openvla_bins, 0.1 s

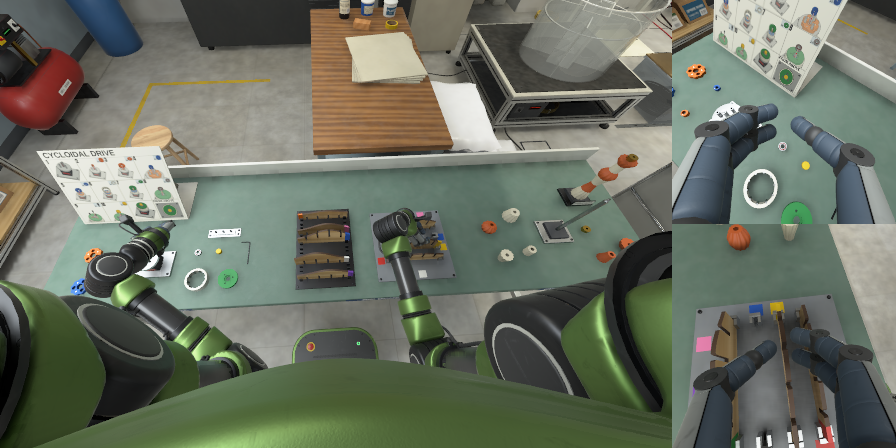R 305 40 881, 68 39 62, -1 85 -53, 13, tips 0 -16 146, 12 15 147, -12 14 146. L -531 17 742, -47 -23 85, 78 -55 29, 13, tips 0 15 145, 12 -14 146, -12 -14 146. Base. Camera 921, 0 -47 -88

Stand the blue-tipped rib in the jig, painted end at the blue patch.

108 126 128 128 128 128 26 128 128 128 128 128 128 128 128 128 128 128 128 128 128 128 26 128 128 128 128 128 128 128 128 128 128 128 128
